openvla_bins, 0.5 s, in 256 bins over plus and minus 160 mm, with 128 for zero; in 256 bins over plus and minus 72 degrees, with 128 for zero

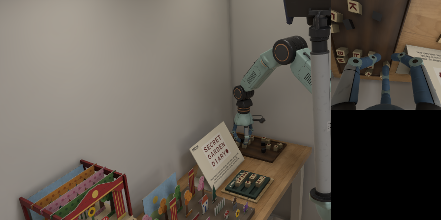R 389 150 1793, 8 94 34, -83 25 -50, 28, tips 0 -22 147, 19 11 146, -19 11 146. Base. Camera 943, -10 -92 -39

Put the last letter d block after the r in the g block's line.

83 120 166 120 39 95 51 128 128 128 128 128 128 128 128 128 128 128 128
